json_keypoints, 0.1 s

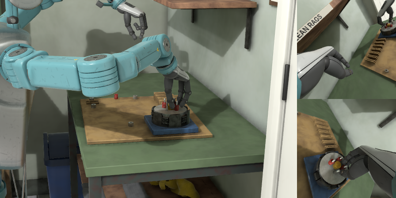R 576 -319 95, 0 0 -100, 96 28 0, 19, tips 15 30 124, 24 64 125, 7 64 125. L 641 114 235, 13 -12 -98, -73 66 -18, 1, tips 16 -35 124, 16 -59 125, 7 -43 74. Base. Camera -154 -1614 561, 42 86 -29, 90 -44 1
{"right": {"points": [575.9, -319.6, 215.1, 557.2, -324.7, 95.1, 594.3, -313.9, 95.1], "thumb": [14.7, 30.1, 124.1], "index": [24.2, 63.6, 124.8], "middle": [6.8, 63.8, 125.1]}, "left": {"points": [625.1, 127.6, 352.9, 633.3, 120.7, 233.0, 648.7, 107.0, 236.6], "thumb": [15.7, -35.0, 124.2], "index": [15.7, -58.6, 125.4], "middle": [6.5, -43.2, 74.5]}, "base": [0.0, 0.0, 0.000]}

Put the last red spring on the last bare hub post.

{"right": {"points": [577.0, -318.0, 224.3, 558.1, -323.5, 104.3, 595.2, -312.9, 104.2], "thumb": [14.6, 30.1, 124.0], "index": [24.2, 63.7, 124.8], "middle": [6.8, 63.7, 125.1]}, "left": {"points": [625.1, 127.7, 353.2, 633.1, 120.9, 233.1, 648.8, 106.9, 236.9], "thumb": [15.6, -34.4, 124.3], "index": [15.6, -58.7, 125.4], "middle": [6.8, -43.3, 74.0]}, "base": [-0.2, 0.0, 0.000]}
